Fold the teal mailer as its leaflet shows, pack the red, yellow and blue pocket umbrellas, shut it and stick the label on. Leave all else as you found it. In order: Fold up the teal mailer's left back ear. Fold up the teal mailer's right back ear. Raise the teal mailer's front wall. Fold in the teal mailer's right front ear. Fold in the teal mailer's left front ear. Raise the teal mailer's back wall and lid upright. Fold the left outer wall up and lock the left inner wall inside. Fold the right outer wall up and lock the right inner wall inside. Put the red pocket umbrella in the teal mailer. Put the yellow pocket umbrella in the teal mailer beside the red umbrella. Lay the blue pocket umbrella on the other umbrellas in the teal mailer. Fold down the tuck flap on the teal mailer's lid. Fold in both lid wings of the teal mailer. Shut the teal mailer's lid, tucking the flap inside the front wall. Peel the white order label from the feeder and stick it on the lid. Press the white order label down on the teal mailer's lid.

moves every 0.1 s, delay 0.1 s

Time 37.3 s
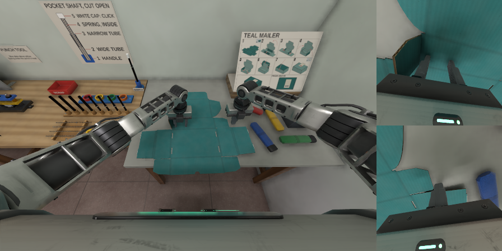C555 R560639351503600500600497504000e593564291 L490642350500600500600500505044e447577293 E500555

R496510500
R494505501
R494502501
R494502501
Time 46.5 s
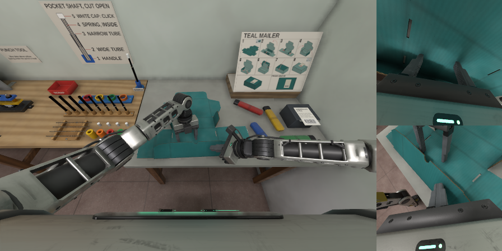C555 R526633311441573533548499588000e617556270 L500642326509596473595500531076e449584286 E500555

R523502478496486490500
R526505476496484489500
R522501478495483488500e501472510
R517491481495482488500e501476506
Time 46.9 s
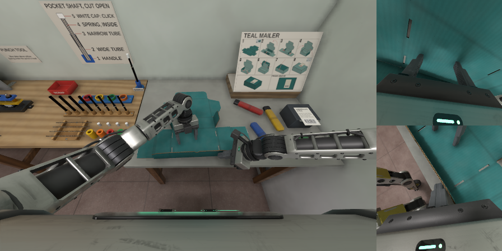C555 R535632301446582517529499596000e619545273 L500642326509596473595500531076e449584286 E500555

R515478482495482488500e505479497
R518472488495483488540e507483491
R522474500495484489540e506488491
R522484510496487492540
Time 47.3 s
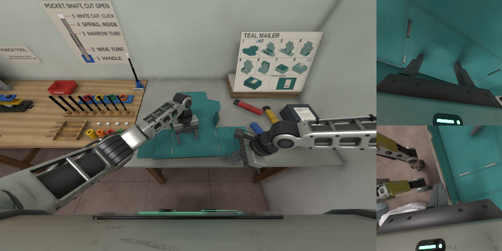C555 R543623295460592499504503600015e621536272 L500642326509596473595500531076e449584286 E500555

R517497516497492496540
R510504515498496498532
R504504508
hold
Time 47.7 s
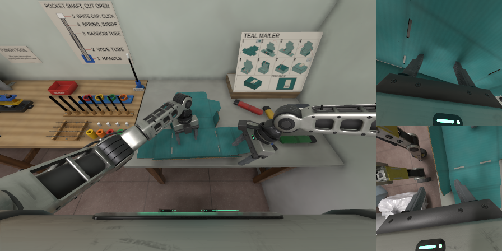C555 R549621300466594492493506600072e621533272 L500642326509596473595500531076e449584286 E500555

hold
R499516505
R498530509
R497537509
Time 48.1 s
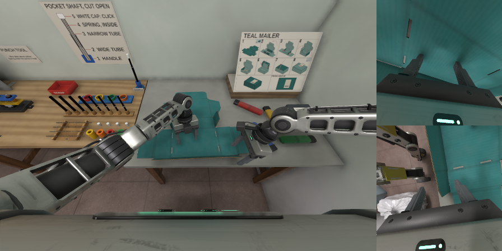C555 R549626301466594492493506600072e620534274 L500642326509596473595500531076e449584286 E500555

R497537507
R498530504
R500520503
R501512504
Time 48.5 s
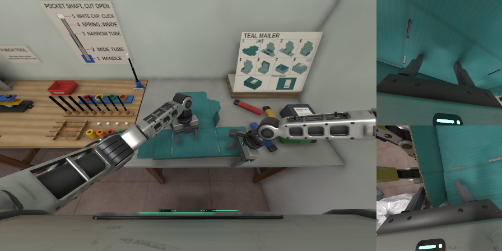C555 R547639303466594491493507600072e615542280 L500642326509596473595500531076e449584286 E500555

R500506505
R500503509e496498506
R499503515
R499503521
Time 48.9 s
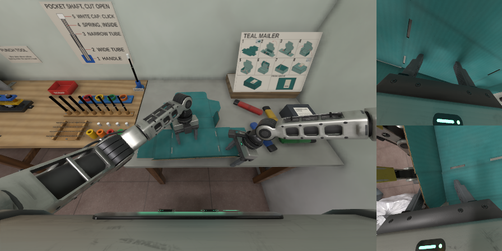C555 R548641305466594491493506600070e614543282 L500642326509596473595500531076e449584286 E500555

R499503523
R499503521
R499503520
R499503513
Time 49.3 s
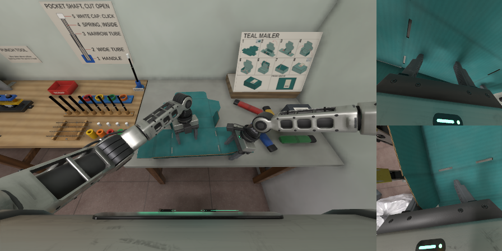C555 R547641313466594492493506600072e611543285 L500642326509596473595500531076e449584286 E500555

hold
hold
hold
hold
R506497508509503499500
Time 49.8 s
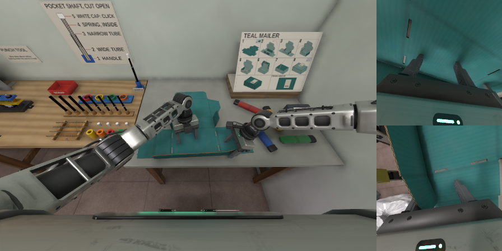C555 R547641314466594492493506600071e610544285 L500642326509596473595500531076e449584286 E500555

R512491513519507499500
R513487512522508500500
R511488512520506501500
R502494516508502503500
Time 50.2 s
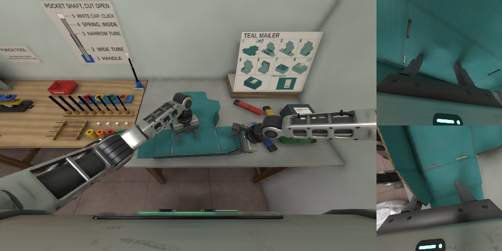C555 R552637319467592520502480598072e616541279 L500642326509596473595500531076e449584286 E500555

R494499521494498504500e489496517
R485501524487495503500e479498529
R478501521485494501500e473503532
R471499515485494500500
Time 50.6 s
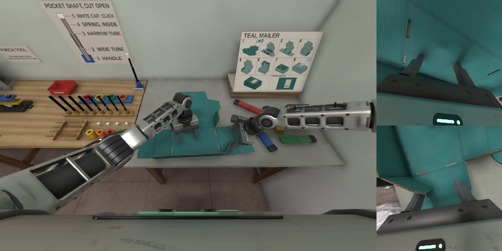C555 R548636327463592511499488599072e613540283 L500642326509596473595500531076e449584286 E500555

R468499508487494500500
R469500500488495500500
R470501493489496499500
R473502487492497499500
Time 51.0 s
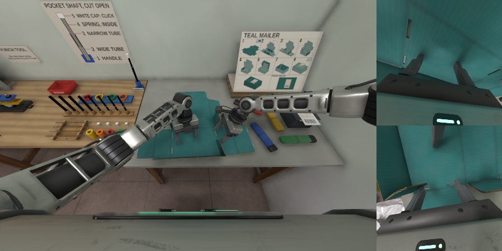C555 R535635329463592490491508599072e601544294 L500641326509596473595500531076e449584286 E500555

R478502482496499500500
R484503479e497496503
R489505479 Le498500499
R494505485
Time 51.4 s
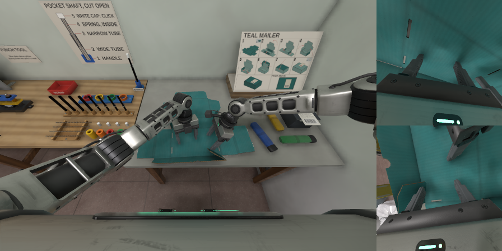C555 R526636320464592484489513599072e596544298 L500641326509596473595500531076e449584286 E500555

R498503493
R500501499
hold
hold
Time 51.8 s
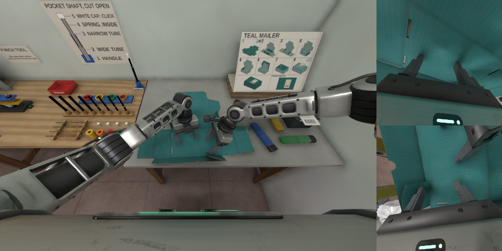C555 R525637317464592484489513599072e596544298 L500642326509596473595500531076e448584287 E500555

Re502507497
R500501501e506514492
Re507520489
Re507521488
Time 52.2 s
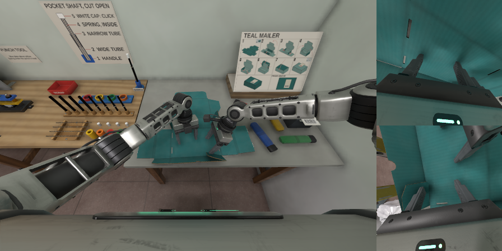C555 R524637317464592484489513599072e597547296 L500642326509596473595500531076e448584287 E500555

Re506519488
Re504521487
Re503521487
Re502521487
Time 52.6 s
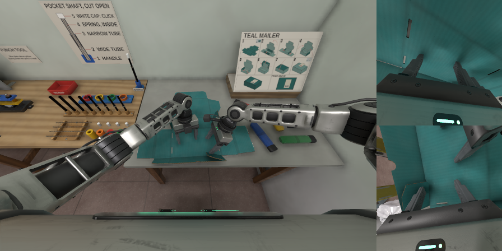C555 R525637317464592484489513599072e599556291 L500642326509596473595500531076e448584287 E500555

Re500521487
Re499516490
hold
hold
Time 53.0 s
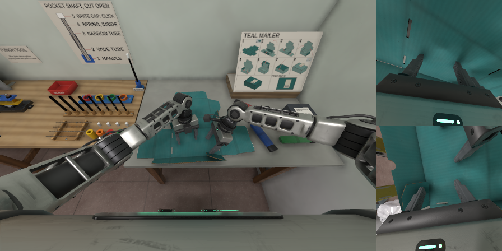C555 R525637317464592484489513599072e600564285 L500642326509596473595500531076e448584287 E500555

R501498502 L499511497499501500494
R507479508 L499502497
R512461512 L497490497500501500460
R509465510 L489474496502502499460
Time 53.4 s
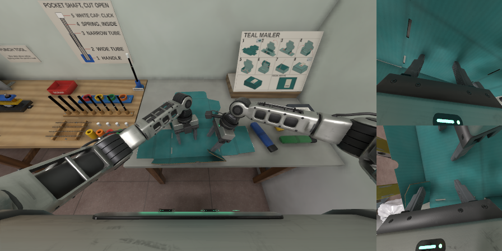C555 R527630319464592484489513599072e601563284 L499641325509596472595500531056e448584286 E500555

R503479505500500500460 L481464496505503497460
R497495503502500497460 L475465492507503497500e461501494
R493505503504501494463 L473469486507503497500e452494496
R491508503504501493500 L473479474508504496500e447495488
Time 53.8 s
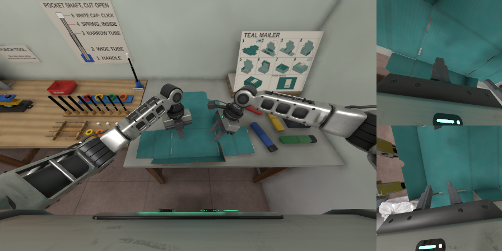C555 R527623321467593486490511599031e603558286 L491626322511597480596494527000e436585284 E500555

R492508503504502494500 L473488463509505495500e448501474
R492509502505502494500 L472494452510506495500
R491509502505501494500 L471498448512506495500
R491508502505501493500 L473501450511505495500
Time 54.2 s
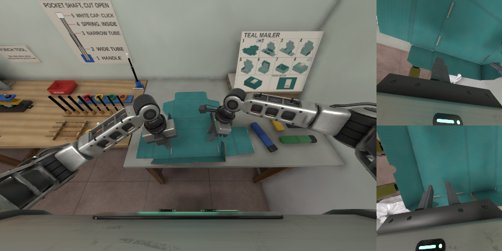C555 R523627323475597494493505600030e598559289 L479621305517598494597484518000e413585273 E500555

R491510502504501494540 L476503455509505495500
R485521501503501496540 L482510466507504496500
R480532499501500498540 L488520477506503497500
R486530499500500500534 L493531489505503498500
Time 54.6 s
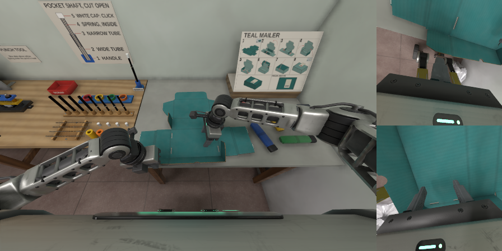C555 R518634323483599499494500600075e591562292 L469624287524597507597475509000e394580253 E500555

R496523500 L497538499506502498500
R500517500 L498540513513498499500
R500514500 L497535523520495501500
R500512499 L497520525518495501500
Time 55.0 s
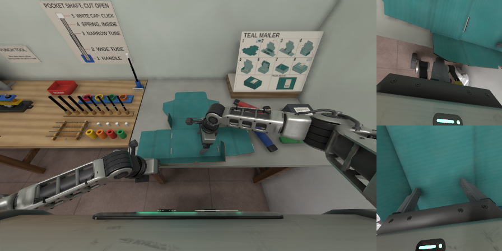C555 R515642323483598499495500600099e586567292 L467640290526594522596473505000e391580243 E500555

L498505526512496500500
R500512499 L497498529504499498500
R500512499 L496495538499501495500
L499494550495502493500
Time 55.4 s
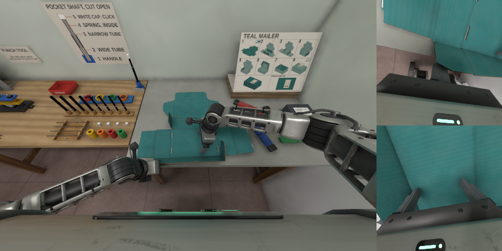C555 R515642325483599499495500600099e586568294 L467643294527592529596471505000e392582242 E500555

R500502503 L500502503500500500510 B500500500
R500502503499500500500 L500502503504499501505 B500500500
R500503503
hold
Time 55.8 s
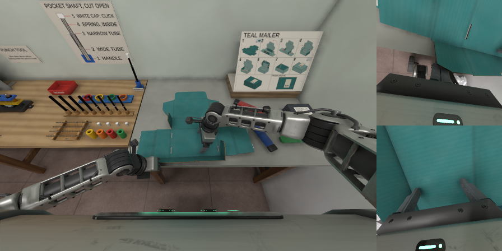C555 R515642324483599499495500600100e586567293 L467643292529593521595469505000e391580243 E500555

hold
R500501500 L500497502
L500494501503499501500
R500500500 L499494505510497503500
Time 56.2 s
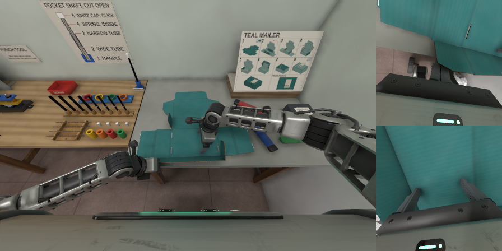C555 R515642324483599499495500600100e586567292 L467642292529593523595469505000e391580242 E500555

L498497509516496504500
L499498507512497503500
hold
hold
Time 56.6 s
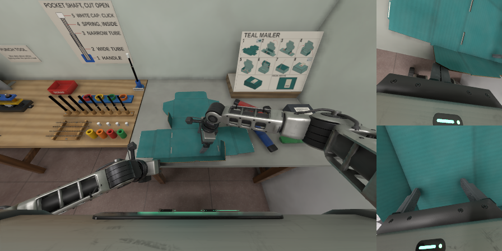C555 R515642324483599499495500600100e586567292 L467641295524589540596473504000e392581238 E500555

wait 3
R500500499 L499501500
hold
R500500499
hold
hold
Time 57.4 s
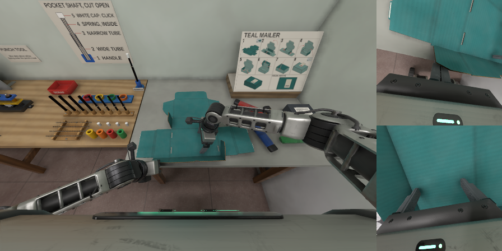C555 R515642324483599498495501600100e586567292 L467641295523589540596473504000e392581238 E500555

R501501500 L500499500
R501503501501501500500 L500497501499500499500
R500506501 L500496507
R501509500 L500497513
L499497518497501498500
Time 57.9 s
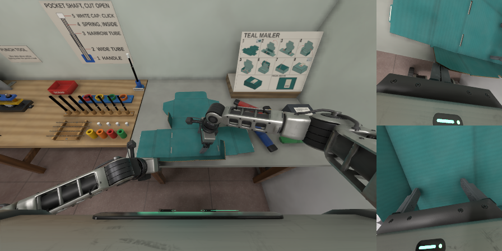C555 R515642324483599499496500600100e586567292 L467640297524589539596472505000e392581239 E500555

L498496521493502495500
L502496526488504493500
L508495529485505492500
L517493529484506494500
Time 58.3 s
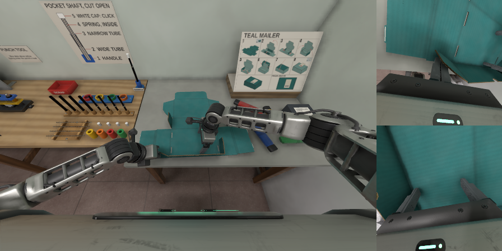C555 R516642324483599499496500600100e586567293 L467638307533591526594465505000e392580248 E500555

L524493524483507497500
L528493516485506499500
L529493509487505500500
L529495501489505500500
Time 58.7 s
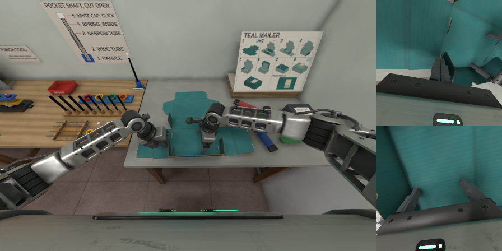C555 R515642324483599499496500600100e586567292 L477635315538593501593462505000e402583265 E500555

L528496494491504499500
L525499487494502499500
L522501484
L517503482e504504497
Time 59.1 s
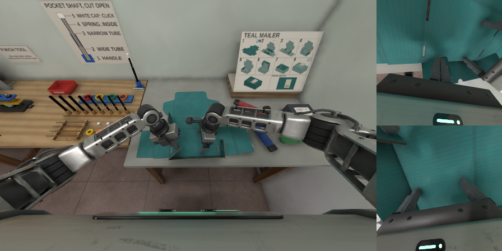C555 R515642324483599499496500600100e586567292 L489634312538592488593462505000e412585272 E500555

L511504482
L505503489
hold
hold
